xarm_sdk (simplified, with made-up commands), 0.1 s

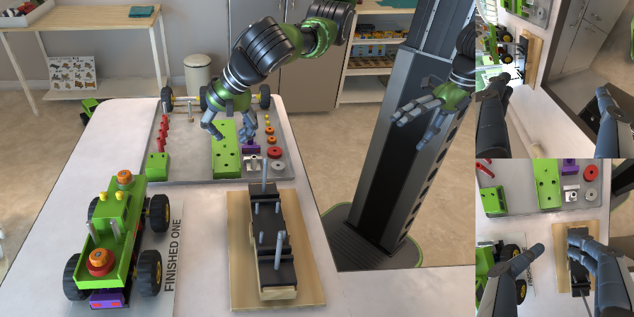R 676 -93 1133, -14 -17 -98, -81 59 1, 34, tips 0 -25 144, 12 27 145, -12 26 145. L 298 142 1100, 65 -24 -72, -68 25 -69, 126, tips 0 75 145, 12 -74 147, -12 -74 147. Base. Camera 1054 405 1567, -49 -61 -63, -78 63 0
right.set_servo_cartesian([676.1, -92.7, 1133.2, 179.4, -12.7, -125.8])
right.set_gripper_position(229)
right.move_thumb(0.0, -24.5, 143.6)
right.move_index(11.5, 26.5, 145.4)
right.move_middle(-11.5, 26.4, 145.1)
left.set_servo_cartesian([298.1, 141.7, 1099.7, -136.0, 0.0, -110.0])
left.set_gripper_position(850)
left.move_thumb(0.0, 75.2, 145.4)
left.move_index(11.5, -74.1, 146.5)
left.move_middle(-11.5, -74.1, 146.5)
base.move(0.0, 0.0, 0.0)

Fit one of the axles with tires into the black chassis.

right.set_servo_cartesian([663.1, -157.3, 1119.7, 179.6, -16.3, -125.8])
right.set_gripper_position(310)
right.move_thumb(0.0, -32.4, 145.2)
right.move_index(11.5, 30.7, 146.7)
right.move_middle(-11.5, 31.4, 146.5)
left.set_servo_cartesian([298.2, 141.5, 1099.9, -136.0, 0.1, -110.0])
base.move(0.0, 0.2, 0.0)
